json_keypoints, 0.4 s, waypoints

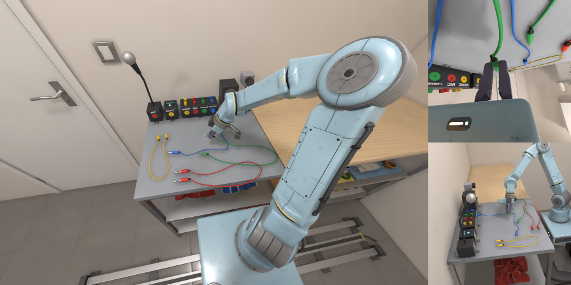R 466 103 71, 16 43 -89, -95 32 -1, 12. Camera 16 171 535, 65 -12 -75, -18 -98 0
{"arm": {"points": [447.6, 50.5, 177.5, 481.3, 97.6, 71.2, 451.2, 107.7, 70.9]}}

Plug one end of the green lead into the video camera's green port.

{"arm": {"points": [473.8, -4.0, 180.0, 515.4, 34.4, 73.7, 499.3, 46.2, 73.5]}}
